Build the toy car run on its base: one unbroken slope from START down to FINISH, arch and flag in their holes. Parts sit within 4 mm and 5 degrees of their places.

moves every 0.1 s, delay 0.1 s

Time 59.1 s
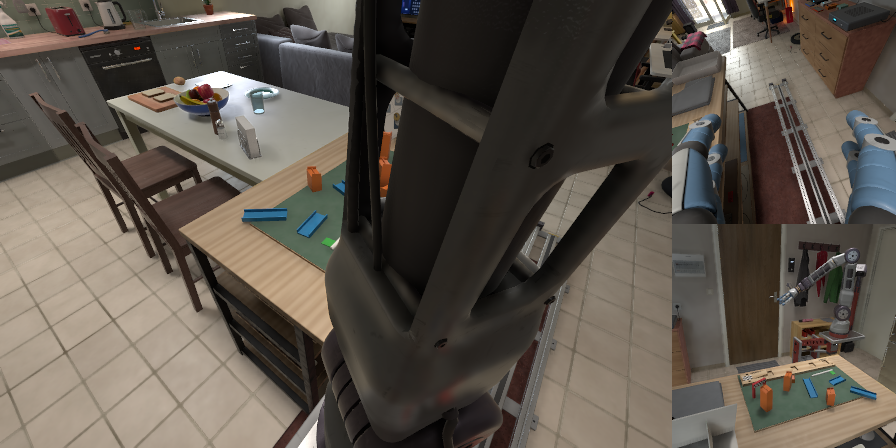C542 R626556342559556558561515422126t518426647i518574647m482574647r482426647e515468278 E448542

hold
R500498500
R501493499e501493498
R502487499e504486495
R502480498e504480493
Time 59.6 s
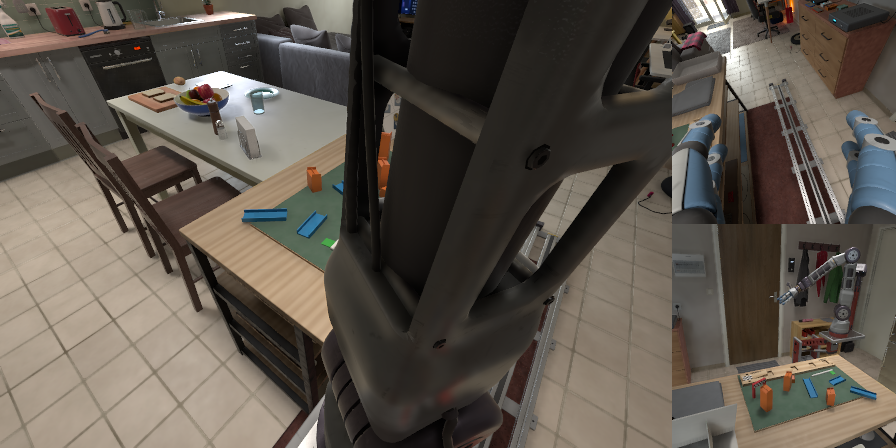C542 R626556343559556558561515422126t518426647i518574647m482574647r482426647e515469278 E448542

R501476499e502479490
R501473499e502479489
R501477500e504479489
R501479499e505479489
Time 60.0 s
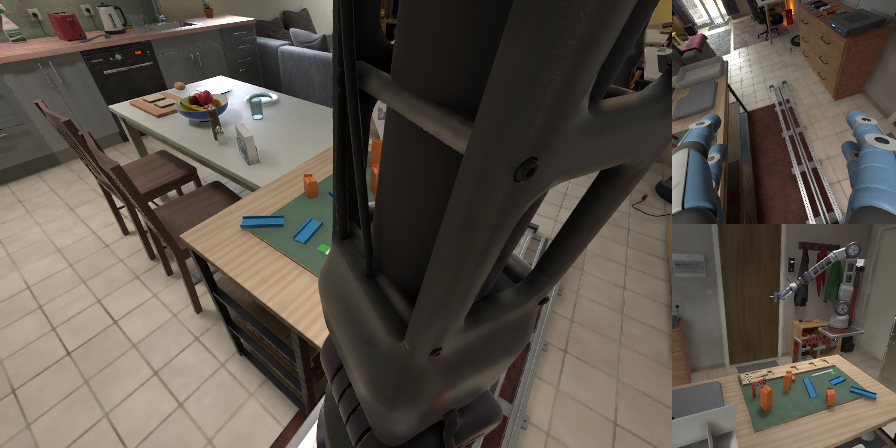C542 R622554345559556558561515422126t518426647i518574647m482574647r482426647e512470277 E448542

R501479500e506479489
R500479500e506479488
R500480499e507479487
R500480500e508479487
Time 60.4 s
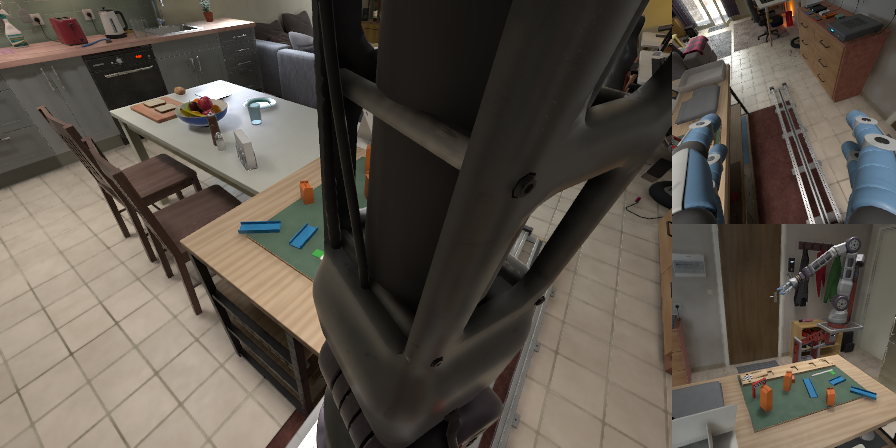C542 R618555348559556558561515422126t518426647i518574647m482574647r482426647e510470275 E448542

R500478500e508479486
R500478500e509479485
R500480500e511479484
R499480501e512479483
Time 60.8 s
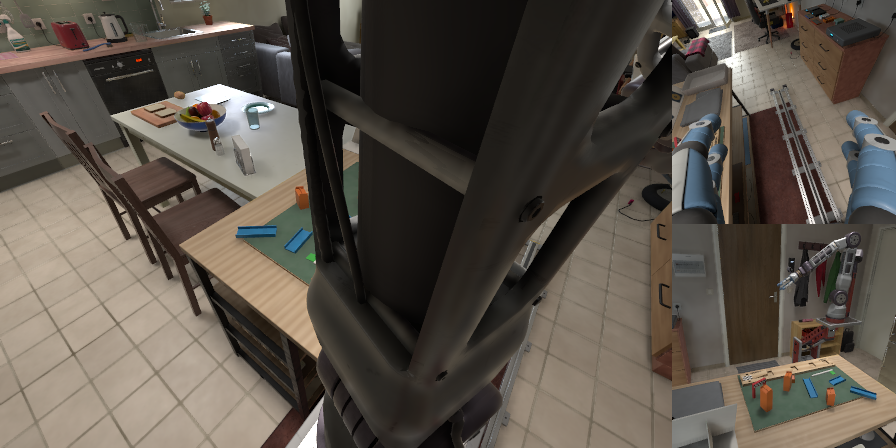C542 R612555353559556558561515422126t518426647i518574647m482574647r482426647e508469273 E448542

R498481501e513479483
R497486501e517479484
R497493503e512486490
R496499503
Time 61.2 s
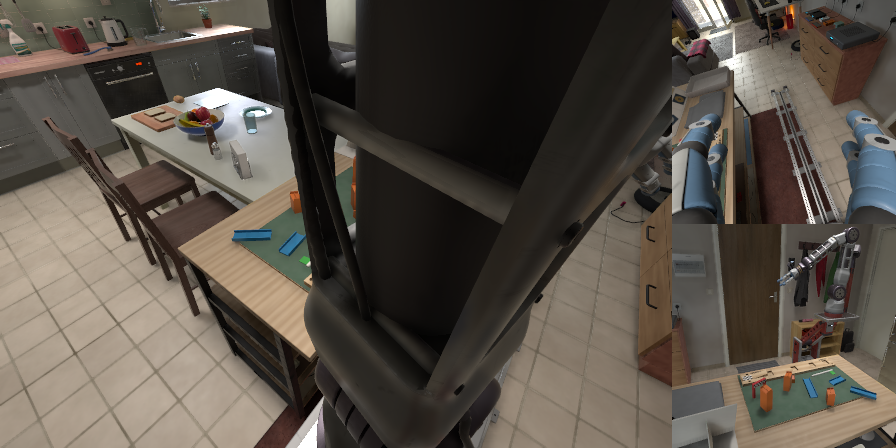C542 R606556358560556558561515422126t518426647i518574647m482574647r482426647e507470272 E448542

hold
hold
hold
hold
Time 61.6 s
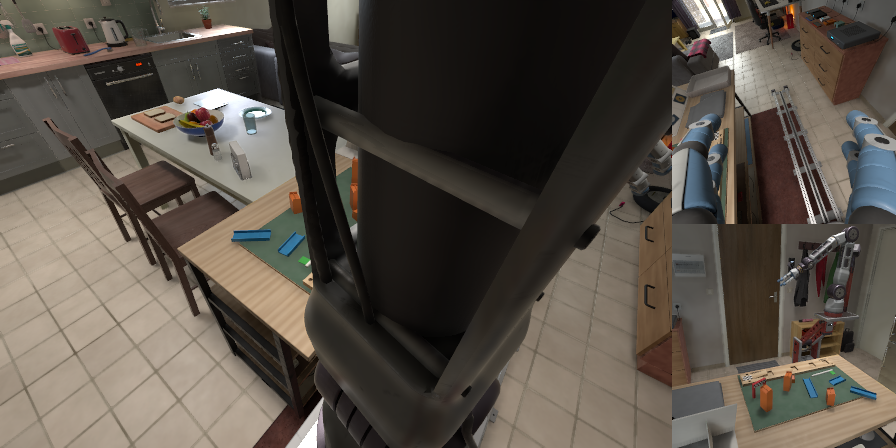C542 R605557359559556558561515422126t518426647i518574647m482574647r482426647e508469271 E448542

B500498500
B500493500
B500486500
B500478500
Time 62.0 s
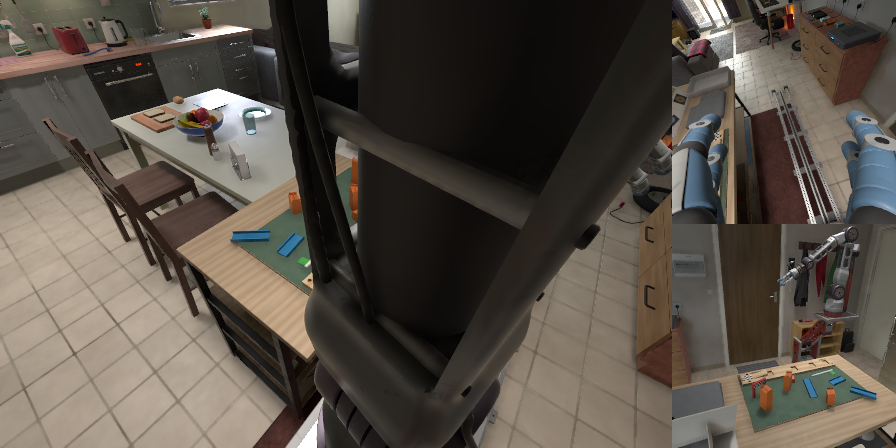C542 R605557359559556558561515422126t518426647i518574647m482574647r482426647e507469270 E448542

B500471499
B500464499
B500458499
B500453500
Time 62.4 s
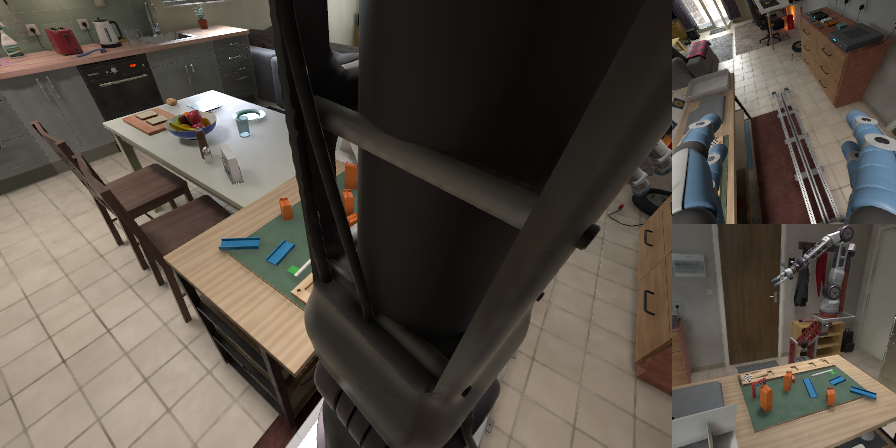C542 R605557359559556558561515422126t518426647i518574647m482574647r482426647e507469269 E448542

B500447500
B500442499
B500438499
B500434499
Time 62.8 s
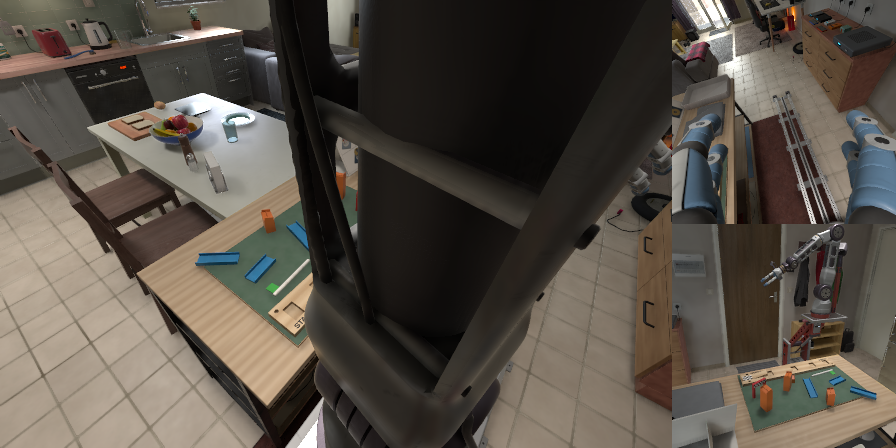C542 R605557359559556558561515422126t518426647i518574647m482574647r482426647e506469268 E448542

B501431499
B501429499
R500500500 B500427499
B500426499
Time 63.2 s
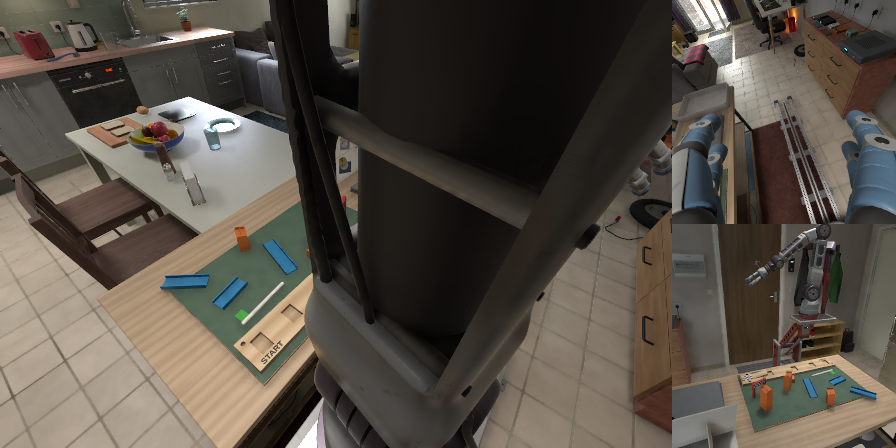C542 R605557359559556558561515422126t518426647i518574647m482574647r482426647e506469268 E448542

B500425499
B501426499
B501427499
B500429499
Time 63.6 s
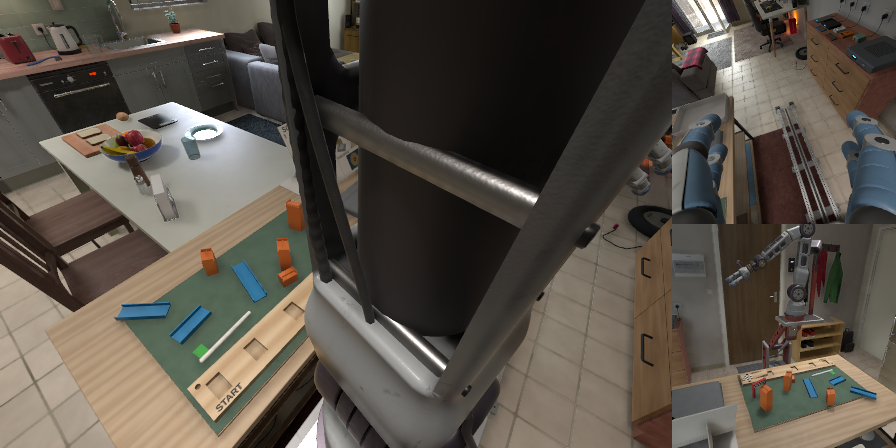C542 R605557359559556558561515422126t518426647i518574647m482574647r482426647e506469268 E448542

B500432499
B501435499
B501439499
B501444500
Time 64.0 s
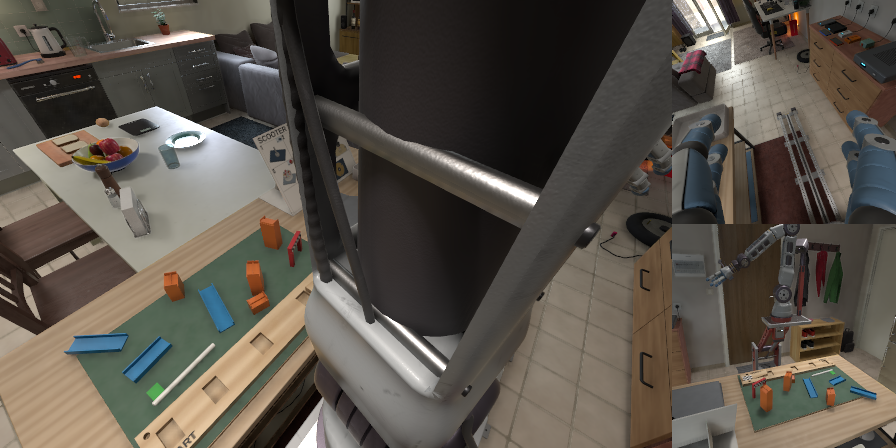C542 R605557359559556558561515422126t518426647i518574647m482574647r482426647e506469268 E448542

B501449500
B500454499
B500460499
B501466500
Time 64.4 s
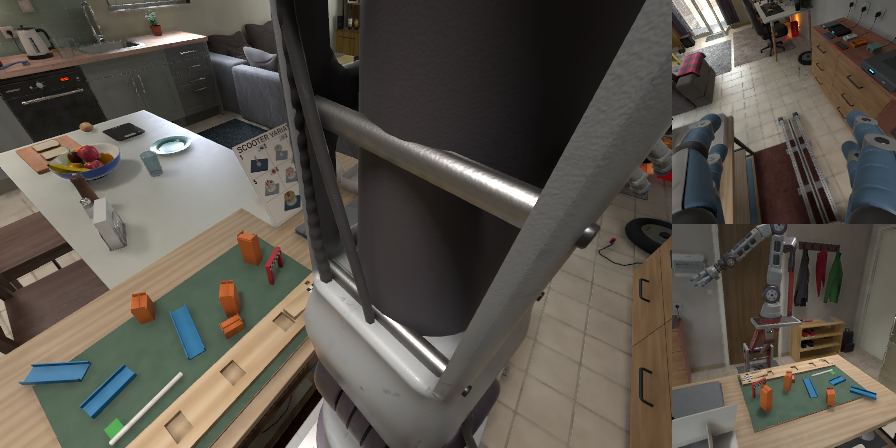C542 R605557359559556558561515422126t518426647i518574647m482574647r482426647e506469269 E448542

B501473500
B500480500
B500488500
B500495500
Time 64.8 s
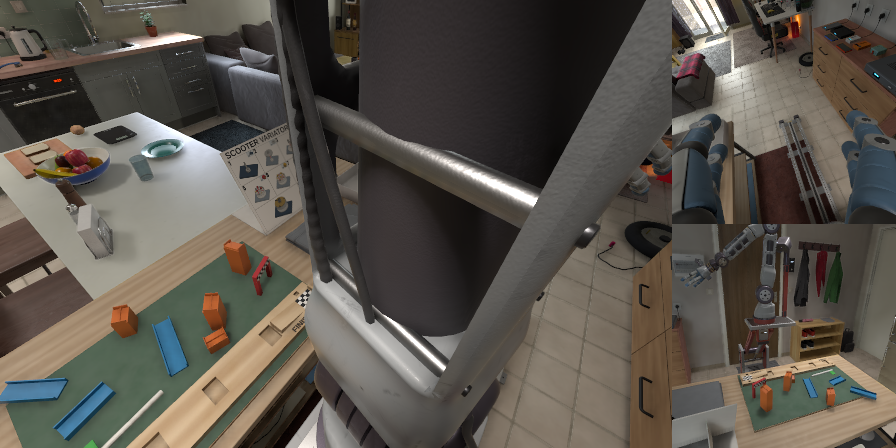C542 R605557359559556558561515422126t518426647i518574647m482574647r482426647e507469270 E448542

hold
hold
hold
hold
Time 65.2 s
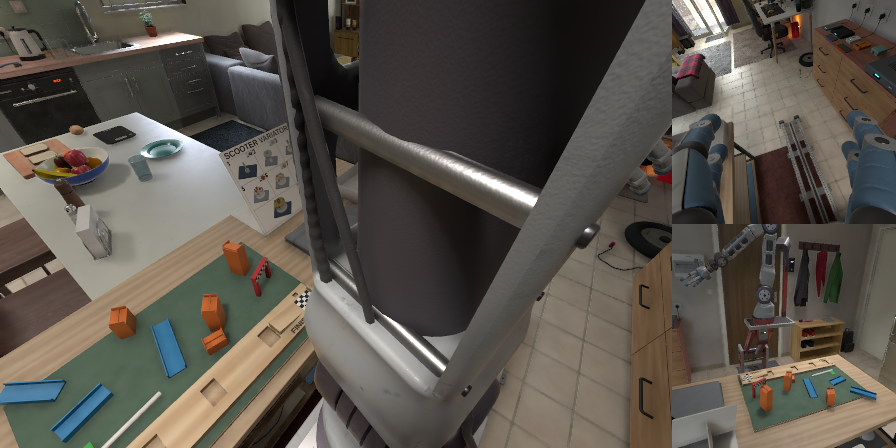C542 R605557359559556558561515422126t518426647i518574647m482574647r482426647e508469271 E448542

E501500
E516505
E544513
E579524
E608533
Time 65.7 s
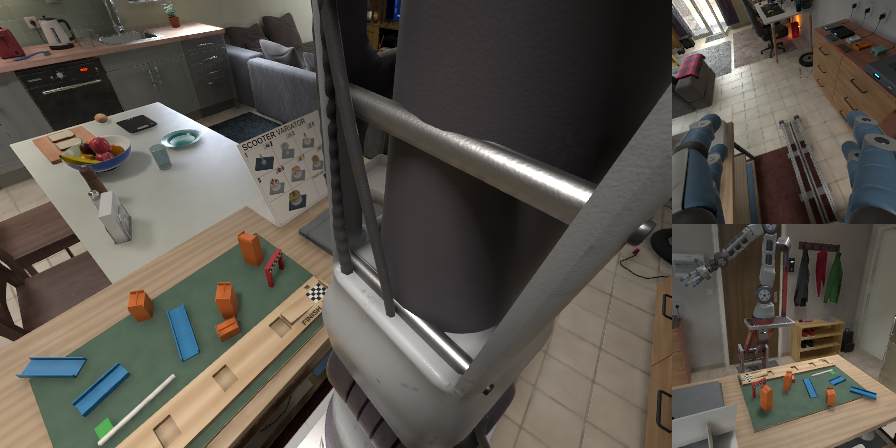C543 R617556348565556552553515417126t518426647i518574647m482574647r482426647e512468270 E454543

E623538
E621537
E601531
E567521
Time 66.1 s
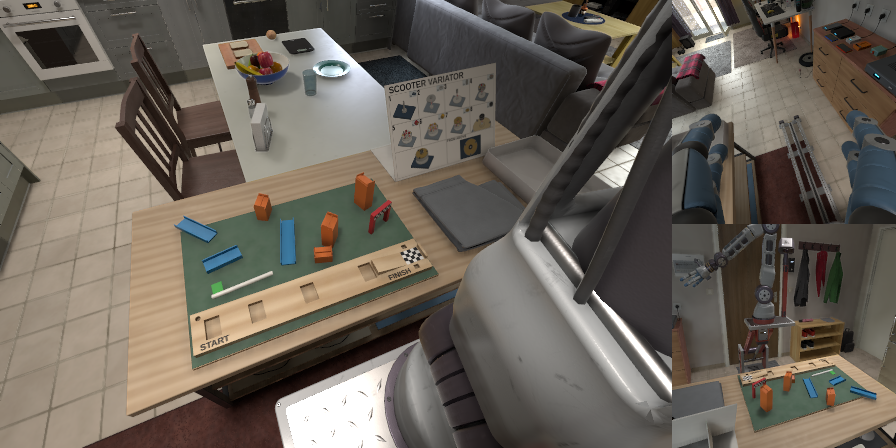C552 R659553281582556515507515401126t518426647i518574647m482574647r482426647e530465262 E482552

hold
hold
hold
hold
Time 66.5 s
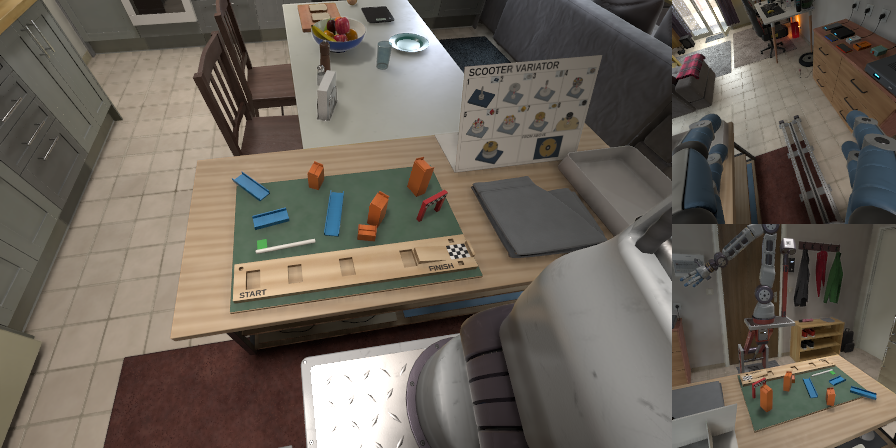C555 R665552254583556501491515402126t518426647i518574647m482574647r482426647e535464257 E492555

hold
hold
R493505508500498501500t500501500i500499500m500499500r500501500
R486511518500496503500t500504500i500496500m500496500r500504500
R484515531501494504500t500508500i500492500m500492500r500508500
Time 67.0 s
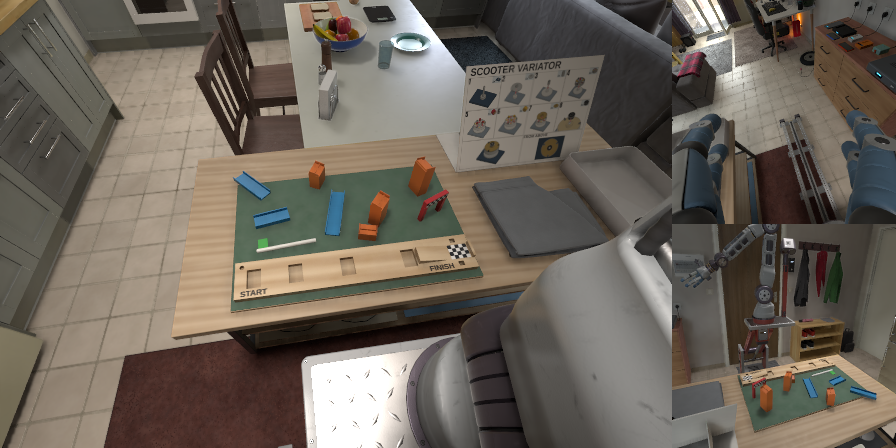C555 R662554257582557503493515401126t518428647i518572647m482572647r482428647e533465257 E492555

R485517541502492506500t500510500i500490500m500490500r500510500
R487518548502491508500t500510500i500490500m500490500r500510500
R489518551502491509500t500508500i500490500m500490500r500510500
R490519552502492510500t500506500i500490500m500490500r500510500
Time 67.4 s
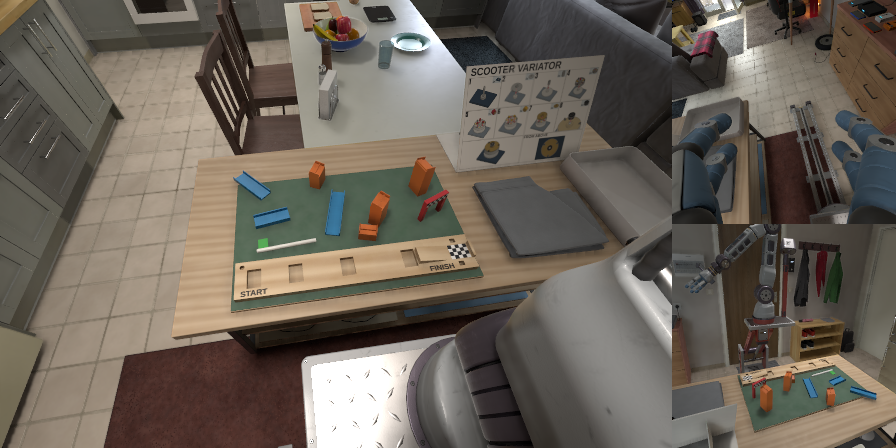C555 R657560273576564512501517401106t518439647i518561647m482561647r482439647e533465255 E492555

R489519553501494510500t500505500i500489500m500489500r500511500
R487520553499495510500t500506500i500496500m500496500r500504500
R485522552498495509500t500507500i500496500m500496500r500504500
R482522550497496508500t500503500i500500499m500500499r500500499
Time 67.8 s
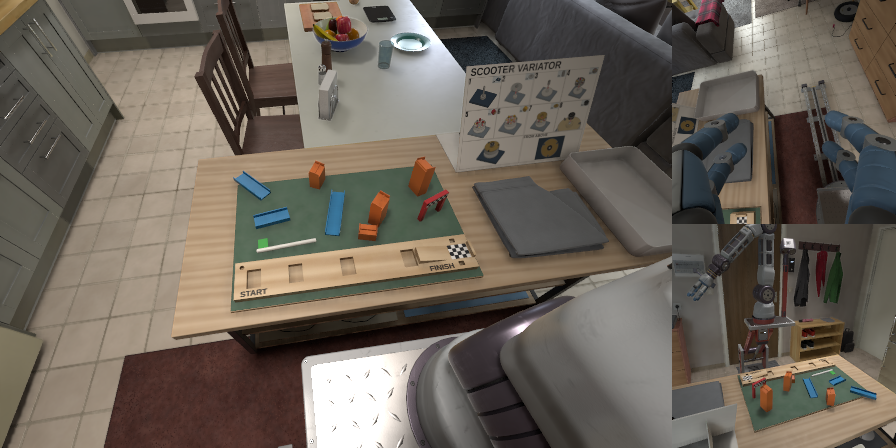C555 R652568295564575518507517402089t518446647i518551647m482551647r482449647e540464255 E492555

R479523548496496508500t500504500i500486499m500486499r500514499
R476524546495496506500t500498500i500499500m500499500r500501500
R475524544494496505500t500501499i500499500m500499500r500501500
R472524541494496504500t500502499i500504500m500504500r500496500
